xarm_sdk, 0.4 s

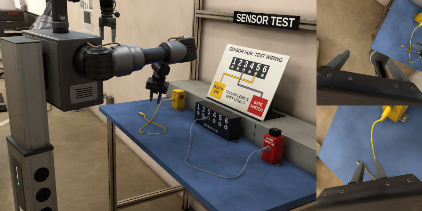R 565 19 951, 15 37 -92, 60 -77 -21, 30. L 513 387 1235, 0 0 -100, 0 -100 0, 110. Base. Camera -560 -1304 1478, 62 72 -31, 76 -65 2
right.set_servo_cartesian([565.0, 19.3, 951.0, -167.3, -19.9, 33.6])
right.set_gripper_position(234)
left.set_servo_cartesian([513.0, 386.8, 1234.8, 180.0, 0.0, 0.0])
left.set_gripper_position(850)
base.move(0.0, 0.0, 0.0)

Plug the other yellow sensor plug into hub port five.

right.set_servo_cartesian([511.9, 15.1, 942.0, -176.2, -19.8, 62.1])
left.set_servo_cartesian([513.2, 386.8, 1234.7, 180.0, 0.0, 0.0])
base.move(-0.1, 0.0, 0.0)
